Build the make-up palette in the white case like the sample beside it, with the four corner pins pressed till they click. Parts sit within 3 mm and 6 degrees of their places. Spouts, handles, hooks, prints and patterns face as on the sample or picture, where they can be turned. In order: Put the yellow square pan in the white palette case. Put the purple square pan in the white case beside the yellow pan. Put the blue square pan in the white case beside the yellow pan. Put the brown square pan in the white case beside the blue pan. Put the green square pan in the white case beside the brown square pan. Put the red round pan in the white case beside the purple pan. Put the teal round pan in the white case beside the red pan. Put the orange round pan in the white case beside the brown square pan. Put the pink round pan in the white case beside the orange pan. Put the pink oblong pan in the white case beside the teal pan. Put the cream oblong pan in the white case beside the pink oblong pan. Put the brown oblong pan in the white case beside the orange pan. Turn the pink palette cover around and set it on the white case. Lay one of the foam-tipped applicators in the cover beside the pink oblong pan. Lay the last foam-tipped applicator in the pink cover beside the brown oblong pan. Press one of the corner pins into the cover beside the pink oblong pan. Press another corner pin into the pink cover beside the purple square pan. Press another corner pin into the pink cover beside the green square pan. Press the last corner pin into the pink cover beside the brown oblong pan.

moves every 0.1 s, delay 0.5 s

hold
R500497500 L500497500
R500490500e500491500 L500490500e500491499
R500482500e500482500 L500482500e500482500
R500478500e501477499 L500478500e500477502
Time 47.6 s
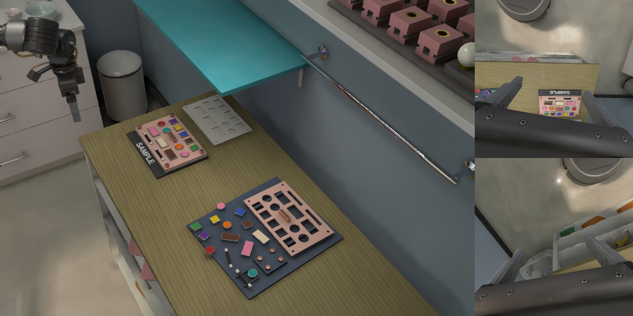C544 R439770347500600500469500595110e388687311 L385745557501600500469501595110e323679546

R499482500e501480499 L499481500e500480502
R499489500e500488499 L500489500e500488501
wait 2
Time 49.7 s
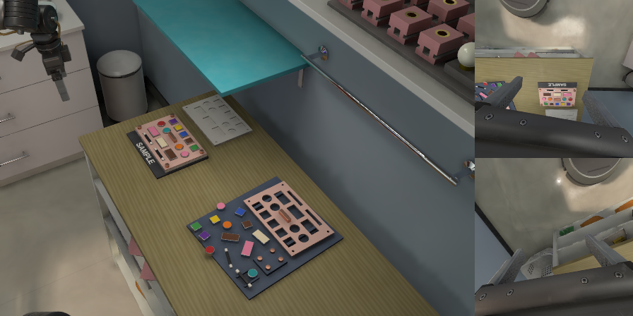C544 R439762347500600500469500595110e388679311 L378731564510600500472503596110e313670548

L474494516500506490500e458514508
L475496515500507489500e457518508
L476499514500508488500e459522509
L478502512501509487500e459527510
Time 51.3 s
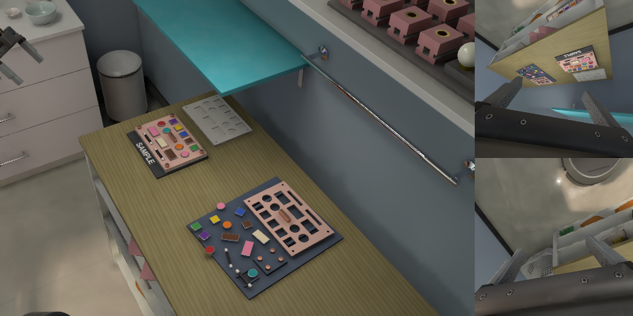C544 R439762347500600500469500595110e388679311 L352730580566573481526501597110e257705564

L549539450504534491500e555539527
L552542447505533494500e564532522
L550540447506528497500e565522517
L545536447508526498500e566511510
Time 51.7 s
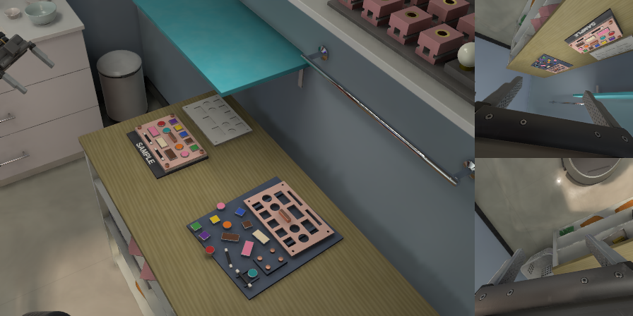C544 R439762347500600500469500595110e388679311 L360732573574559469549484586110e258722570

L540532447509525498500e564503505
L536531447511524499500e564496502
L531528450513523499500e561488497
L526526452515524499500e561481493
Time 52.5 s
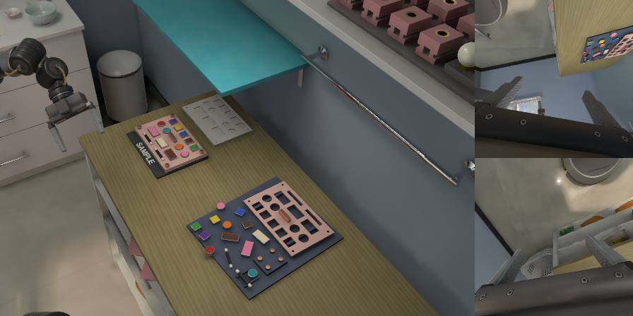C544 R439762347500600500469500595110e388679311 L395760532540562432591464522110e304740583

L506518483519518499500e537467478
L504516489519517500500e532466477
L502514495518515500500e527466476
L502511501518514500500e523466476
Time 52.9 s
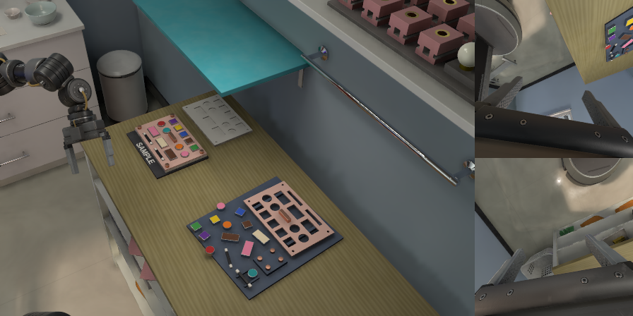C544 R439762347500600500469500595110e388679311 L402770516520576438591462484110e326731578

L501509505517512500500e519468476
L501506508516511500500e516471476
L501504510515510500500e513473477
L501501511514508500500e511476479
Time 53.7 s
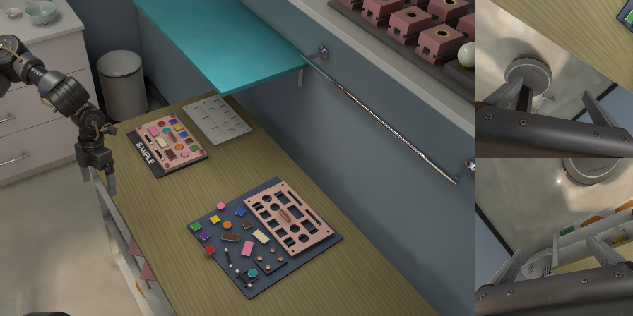C544 R439762347500600500469500595110e388679311 L405780511502597477573483434110e350705560

L500499507505502500500e502491492
L499499505503501500500
hold
hold
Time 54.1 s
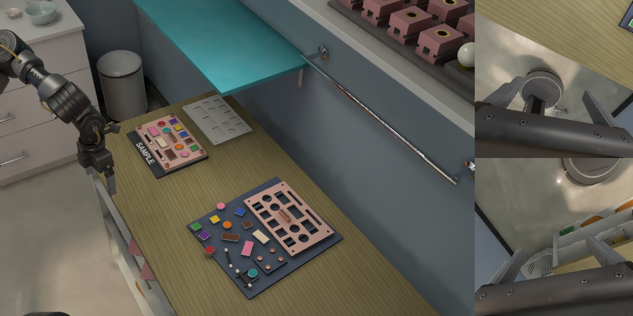C544 R439762347500600500469500595110e388679311 L405780516500600493567495426110e353696553

hold
B501500499
B509500497
B521500492
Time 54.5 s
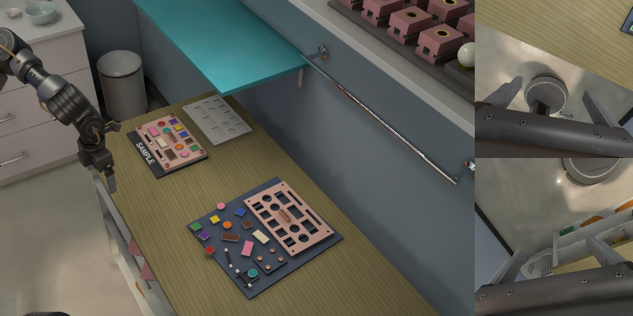C544 R439762347500600500469500595110e388679311 L406780518500600500565500424110e354693549

B534500486
L505503501 B544499482
B554499478
R501500499 L502501499 B560499476
L501500499 B564499476
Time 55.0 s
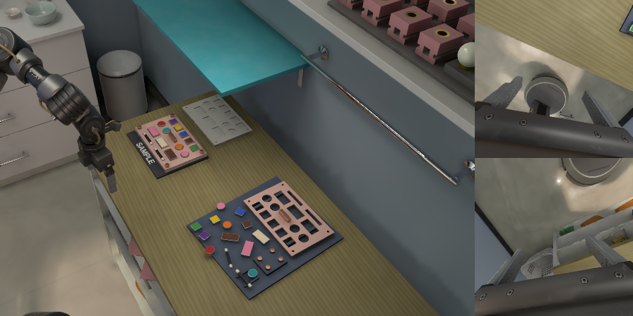C544 R439761346500600500469500595110e389679311 L406779518501600500564499423110e355693550

B564498475
B563498475
B558499478
B550499482
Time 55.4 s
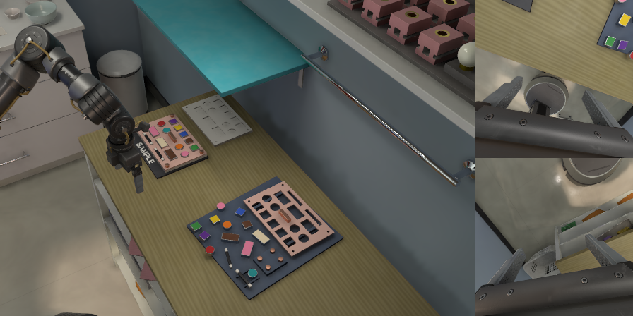C544 R453762345500600500474500596110e401679312 L429780518500600500560499420110e379693552

R498499501 L497499501 B541499484
B529499488
B517500494
hold
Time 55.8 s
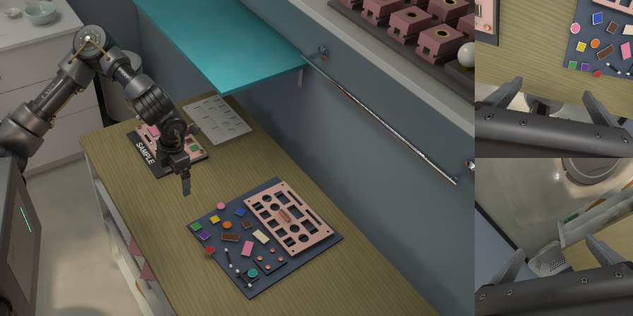C544 R473762342500600500481500598110e418679313 L463780516500600500554500416110e415693553

hold
hold
hold
hold
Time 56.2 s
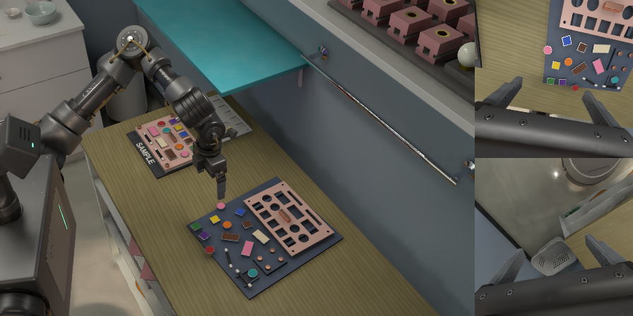C544 R487762339500600500486500599110e430679313 L485780514500600500550500413110e439693553

hold
hold
hold
L499504500503500496460
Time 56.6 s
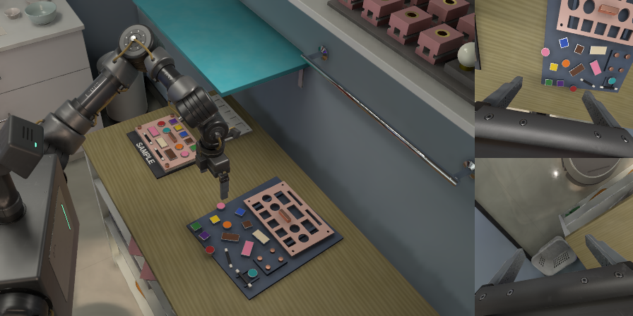C544 R487761339500600500486500599110e431679313 L485780514500600500550500413110e440693554

L500510500506500491460
L499517500508499487460
L499521500509499485500
L498526501509500484460
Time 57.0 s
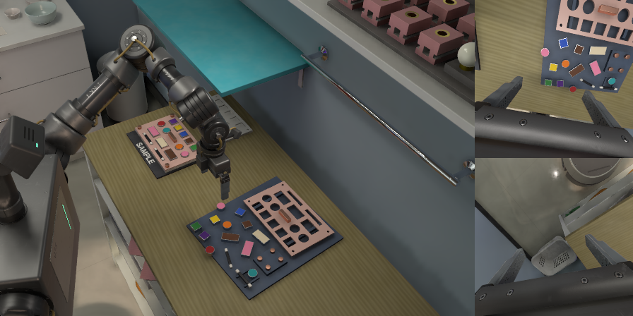C544 R488762339500600500486500599110e431679313 L486780513500600500550500413110e440693553

L498529501510500484460
L498530500510499484469
L498529500510499484500
L498529500510500483500e531516462
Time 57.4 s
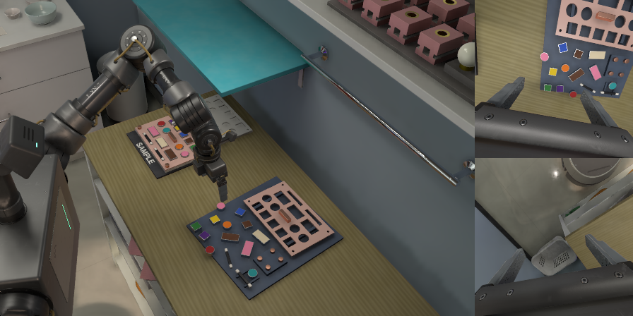C544 R488762339500600500486500599110e431679313 L486783514510599506550500414096e441693554

L498529501510500483500e534518451
L498527500510500484500e536520434
L499522500510499484500e534521419
L500515499508499486500e525519416
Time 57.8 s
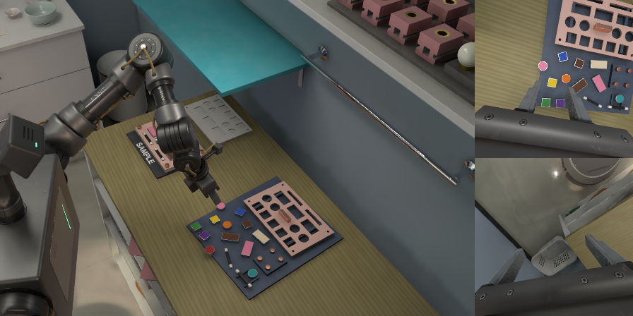C544 R488762339500600500486500599110e431679313 L485793514529594517551500414045e447697549

L500510499507500489500e516518425
L500504500504500494500e506512454
L499502501
hold
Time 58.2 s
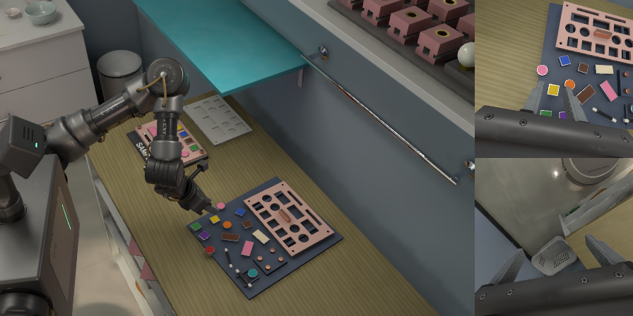C544 R488762339500600500486500599110e431679313 L484806514551580531552500414036e460705530

hold
hold
L502505499
L504510500
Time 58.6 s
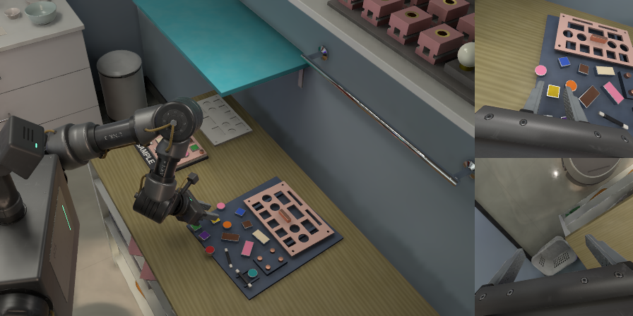C544 R488762338500600500486500599110e431679313 L484811513562569538551500414036e467711503

L504514501e504518503
L503514501e504519503
L501512500e504516504
L501508500e502513503
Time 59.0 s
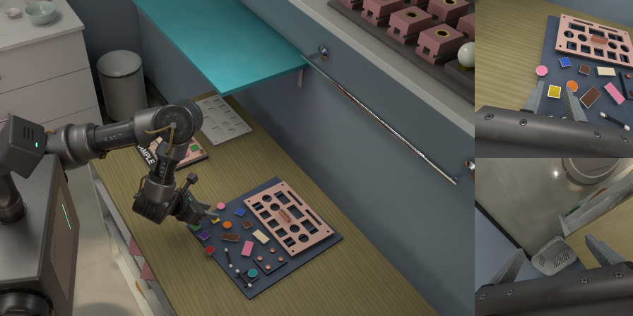C544 R488762339500600500486500599110e431679313 L484811514562569538552500415036e467711502

L500504500
hold
hold
L500500500500500499494
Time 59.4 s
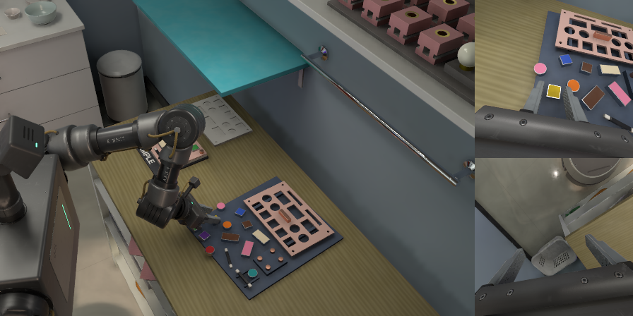C544 R488762339500600500486500599110e431679313 L485816514562568538552500415036e469717504

hold
hold
hold
hold
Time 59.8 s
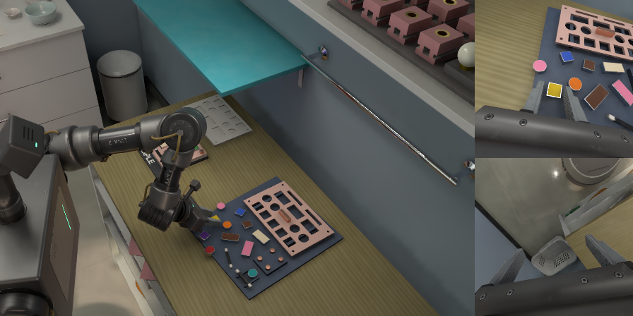C544 R488762339500600500486500599110e431679313 L485818514562569538552500415036e469720505

hold
L499500500500500500494
hold
L500500500500500500494
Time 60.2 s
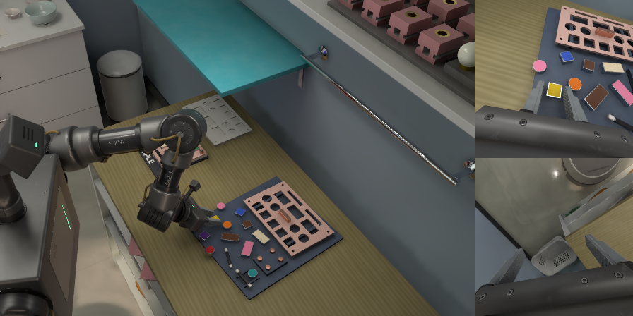C544 R488762339500600500486500599110e431679313 L485818514563568538552500415036e469720504

hold
L500499500500500500494
L500492500
L500485501e495480500
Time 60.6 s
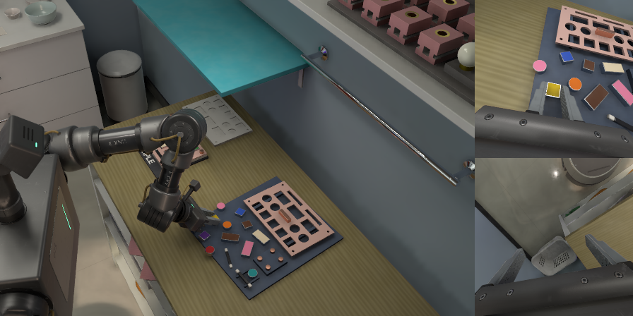C544 R488762339500600500486500599110e431679313 L485818514563568538552500415025e469720504

L500484509
L500487519
L500493531e494494549
L501497541e490500567
L501500550
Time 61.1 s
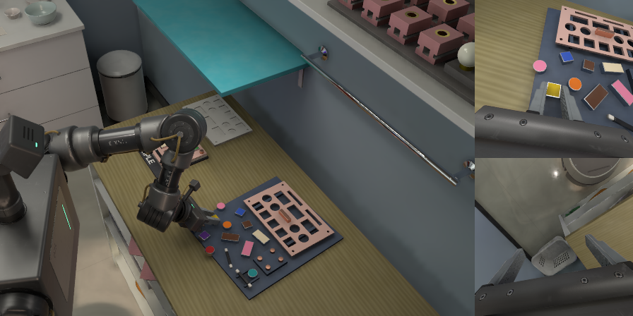C544 R488762339500600500486500599110e431679313 L485817514563568538552500415025e469719504

L501499555
L501498556500500500500
L500498557
L501499555
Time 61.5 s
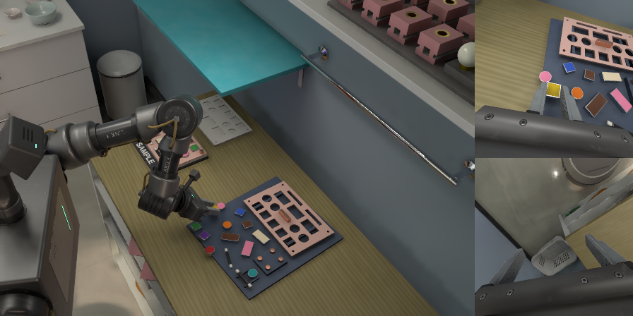C544 R488762338500600500486500599110e431679313 L485812520563568538552500415025e467713513

L501500555e413533590
L501500554e406546577
L500500557e408550560
L500499558e418541540
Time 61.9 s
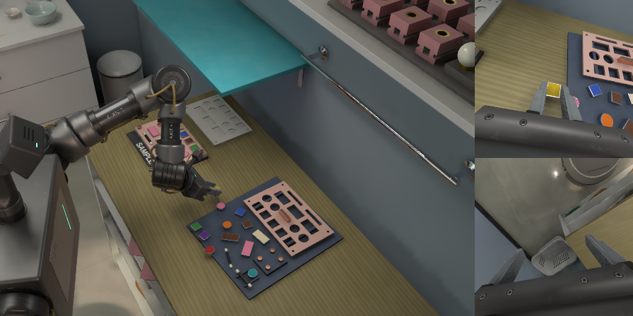C544 R488762339500600500486500599110e431679313 L486811538563568538552500415025e455714548

L500499558
L501499556
L502500555
L502500556
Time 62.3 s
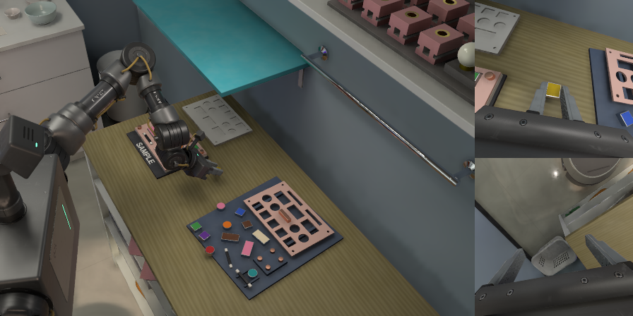C544 R488762339500600500486500599110e431679313 L487811563562568538552500415025e424725583

L501500556
L501500556
L502500556
L502501555
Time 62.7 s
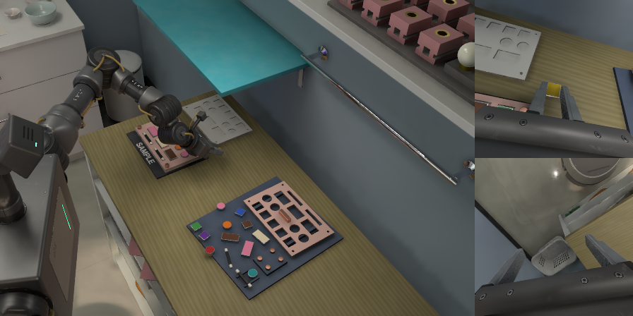C544 R488762339500600500486500599110e431679313 L488811586562568539553500415025e397737595

L501501555
L501502556500500500500
L501503555
L502503550
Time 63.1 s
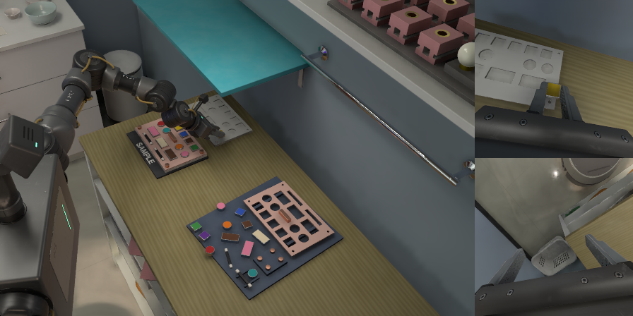C544 R488762339500600500486500599110e431679313 L488811609563568538552500415025e387740597

L502503543
L501502532
L501501522
L500500511
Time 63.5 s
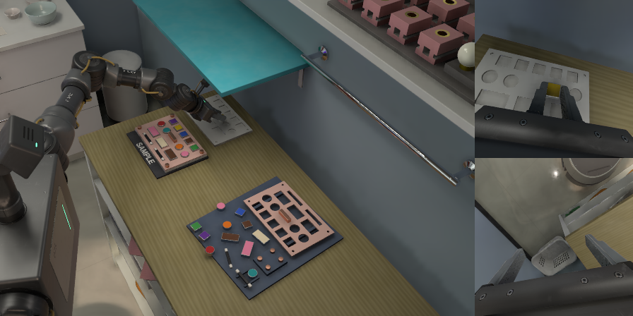C544 R488762339500600500486500599110e431679313 L489812631563568538552500415025e387741597

hold
hold
L500500501
L501501502
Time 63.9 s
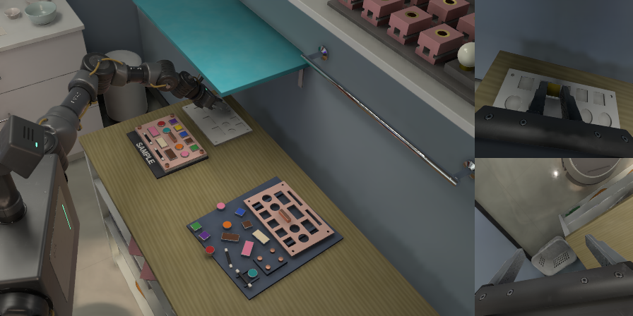C544 R488762339500600500486500599110e431679313 L490813649563568538552500414025e394742596

L501503502500501500500
L501506501
L500508500
L500508500
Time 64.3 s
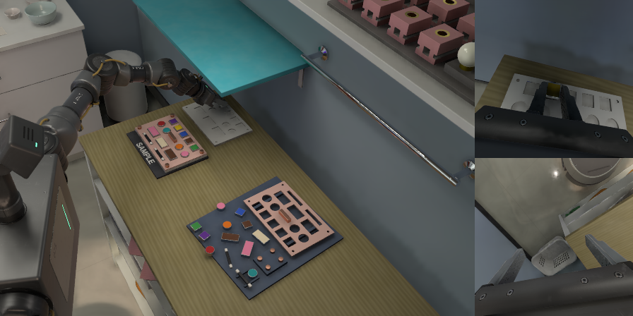C544 R488762339500600500486500599110e431679313 L490813652563568538552500415025e395743596

L500507500
L500507500
hold
hold
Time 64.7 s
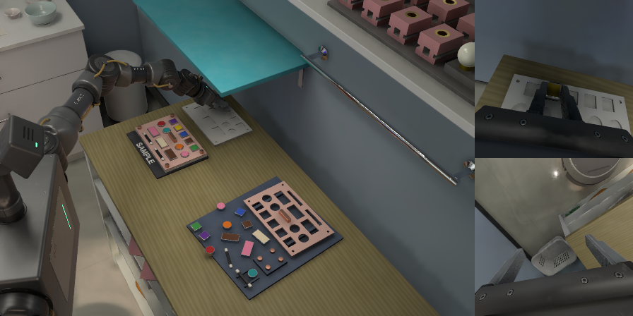C544 R488762339500600500486500599110e431679313 L490814652563568538551500414025e396743596

L500503501
hold
hold
L500501500501499501500
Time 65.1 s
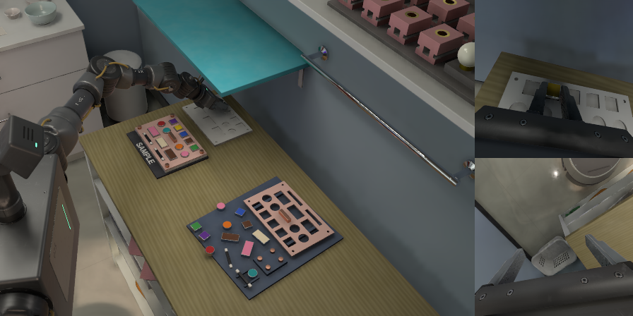C544 R488762339500600500486500599110e431679313 L490817652563568538551500414025e397745595

L500502499
hold
hold
hold
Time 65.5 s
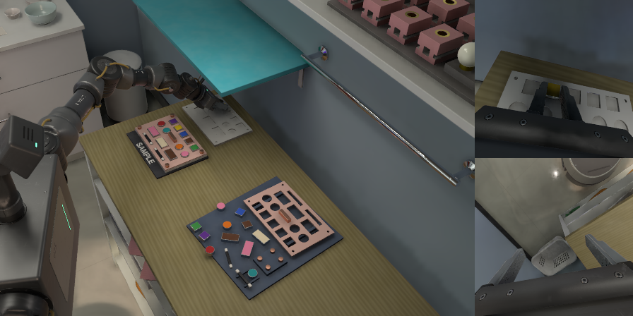C544 R488762339500600500486500599110e431679313 L491818652563568537551500414025e398745595

L500503500500500501510
L500503500500500501507
hold
hold
L499497500
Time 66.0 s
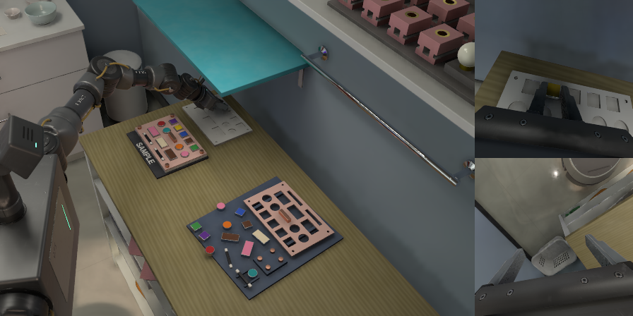C544 R488762339500600500486500599110e431679313 L490817652562568539552501415025e398745595

L500490500499500499500
L500486495499502499500
L499487486499506500500
L499490474500510501504
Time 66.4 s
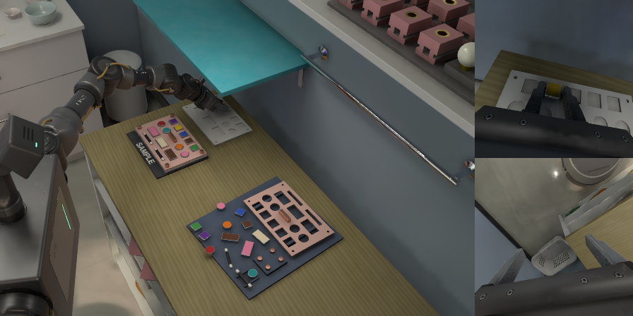C544 R488762339500600500486500599110e431679313 L491818652562568539552501415032e398745595

L498493463499512501500
L498495453499513501500
L496496446499513501500
L496495442500513501500
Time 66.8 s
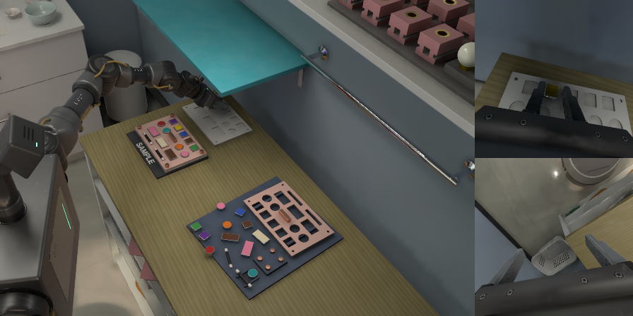C544 R488762339500600500486500599110e431679313 L490815651563568537550500414032e396744596

L496494441499514501500
L497495440499514501500
L497498441499514501500
L497500440499514501500
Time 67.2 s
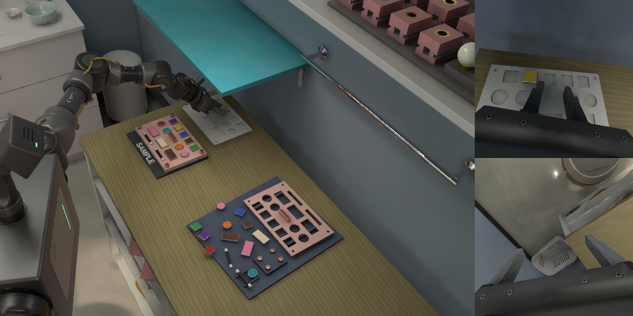C544 R488762339500600500486500599110e431679313 L489812635567569526536500407036e388742597

L496500441499514501500
L496500441500514501500
Re500500500 L496500441500513501500e503496500
L497500440500514501500
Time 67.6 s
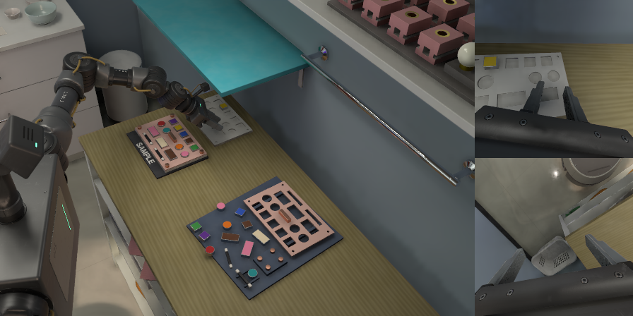C544 R488762339500600500486500599110e431679313 L488810612570570513518500402036e380742598

L497499441499514501500
L496501441499514501500
L497500441500513501500
L497500441500513501500
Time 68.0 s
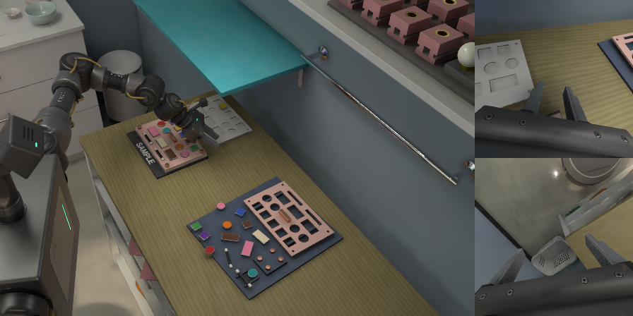C544 R488762339500600500486500599110e431679313 L486810589570571500500501400036e377743598

L496500440500514501500
L496500441500514501500e529492496
L496500441500514501500
L497500441500514501500
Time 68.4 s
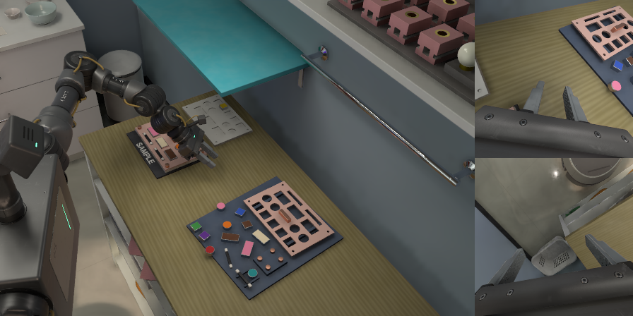C544 R488762339500600500486500599110e431679313 L484810565568572487481500402036e381741597

L496502441500513501500
L496503440500514501500
L496503440500514501500e548495484
L497503445500514501500e546494482
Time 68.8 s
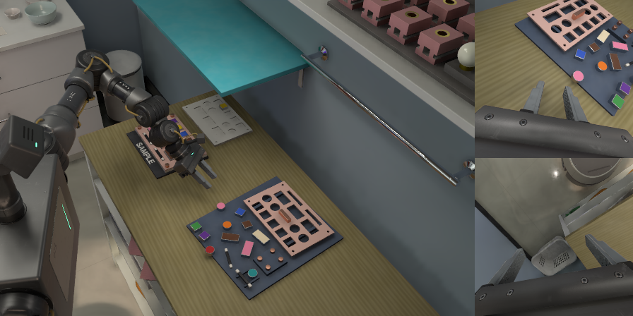C544 R488762339500600500486500599110e431679313 L483810541564573476464501407036e390740597

L497502452500513501500
L497502462501512501500
L498501472501510501500
L499501484500507500500
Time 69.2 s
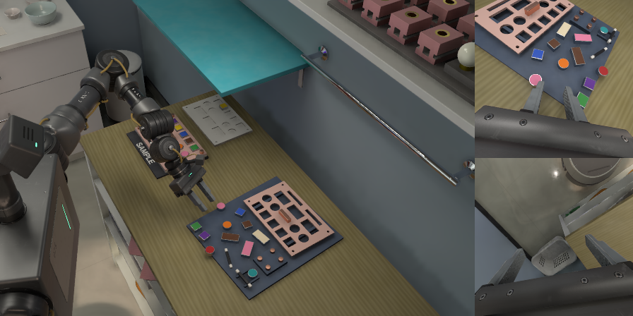C544 R488762339500600500486500599110e431679313 L481811518557574464447500415036e406738593

L499501493
hold
hold
hold
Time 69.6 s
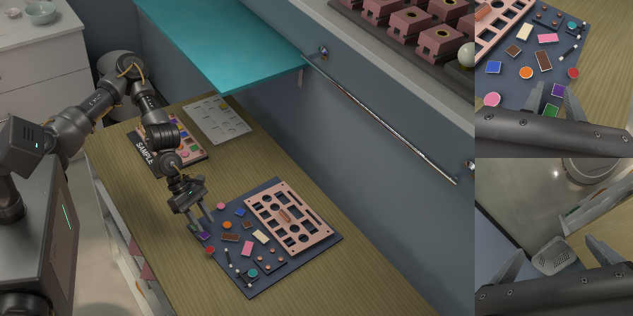C544 R488762339500600500486500599110e431679313 L480812500549575456433500426036e422736586

L500504500500501500500
L500509500
L500512500500501500500
L500512500
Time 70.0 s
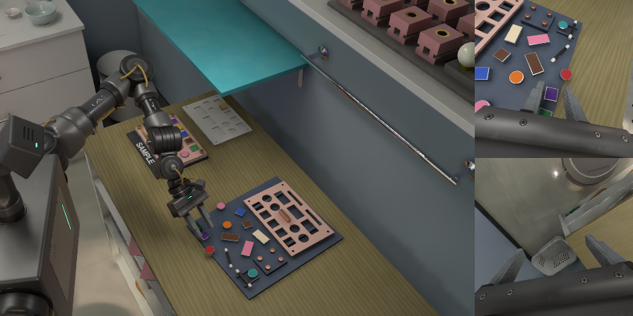C544 R488762339500600500486500599110e431679313 L479812497547575454430500429036e426736584

L500510500
L500507500
L500504500
hold
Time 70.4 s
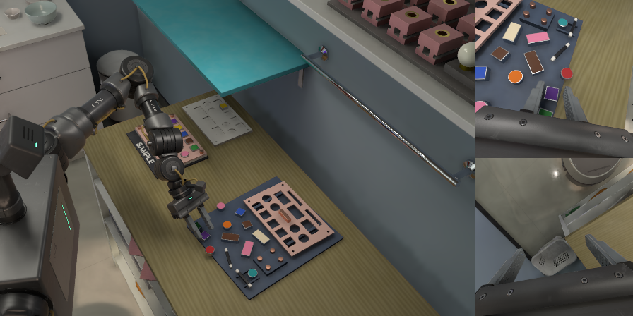C544 R488762339500600500486500599110e431679313 L479814497547575453429500429036e425737584

hold
L500500500500500500494
hold
hold
